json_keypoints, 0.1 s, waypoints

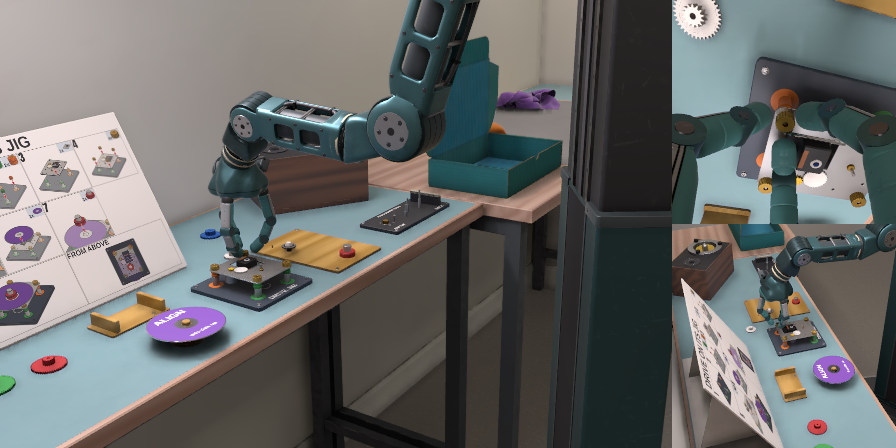R 442 -221 55, -1 1 -100, -67 74 1, 21, tips 0 -19 153, 16 9 153, -17 10 153. Base. Camera 177 1090 543, 8 -94 -32, -100 -7 -3
{"arm": {"points": [442.8, -222.5, 174.8, 455.7, -236.7, 54.6, 428.2, -206.1, 55.0], "thumb": [0.0, -19.0, 152.7], "index": [16.0, 9.3, 152.5], "middle": [-16.6, 9.6, 152.7]}, "base": [0.0, 0.0, 0.000]}

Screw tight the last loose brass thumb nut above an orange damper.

{"arm": {"points": [442.1, -222.5, 173.1, 456.5, -236.0, 52.9, 425.2, -208.2, 53.3], "thumb": [0.0, -19.4, 152.5], "index": [16.4, 9.3, 152.6], "middle": [-16.4, 9.7, 152.8]}, "base": [0.2, 0.0, 0.000]}
